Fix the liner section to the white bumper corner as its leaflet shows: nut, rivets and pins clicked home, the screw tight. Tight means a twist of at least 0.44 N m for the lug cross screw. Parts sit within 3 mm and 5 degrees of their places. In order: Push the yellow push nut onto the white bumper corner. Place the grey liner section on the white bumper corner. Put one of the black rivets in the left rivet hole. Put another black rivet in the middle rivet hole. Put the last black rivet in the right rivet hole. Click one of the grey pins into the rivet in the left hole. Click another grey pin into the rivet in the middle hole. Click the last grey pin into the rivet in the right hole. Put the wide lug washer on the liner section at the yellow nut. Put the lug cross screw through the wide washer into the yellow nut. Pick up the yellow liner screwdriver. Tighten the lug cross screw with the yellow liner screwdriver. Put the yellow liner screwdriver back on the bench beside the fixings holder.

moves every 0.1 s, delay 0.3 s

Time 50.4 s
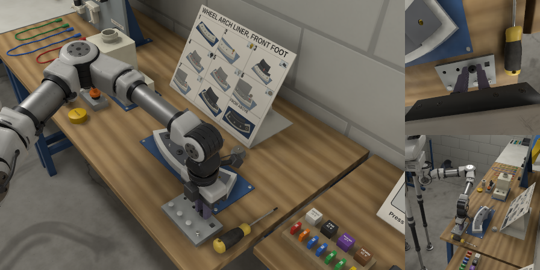C542 R498698398500600500563500422019e426625451

R498478517
R497480532500498501500
R497484542499497501500
R497488546500497500500
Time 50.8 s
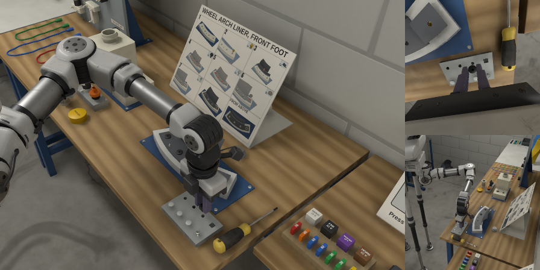C542 R498691399500600500563500422019e423621452

R496493547500496500500
R496497547500496500500
R496503544500497500500
R497509538501498500500
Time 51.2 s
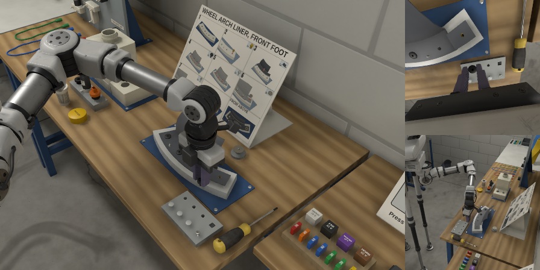C542 R497685417500600500566500425019e413619454

R498514524
R499515511
R500510503
R500504500
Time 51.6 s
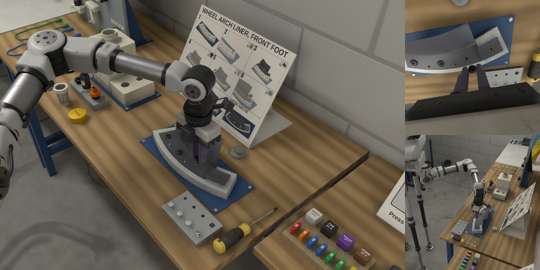C542 R496687434500600500569500428019e407622456

hold
hold
hold
hold
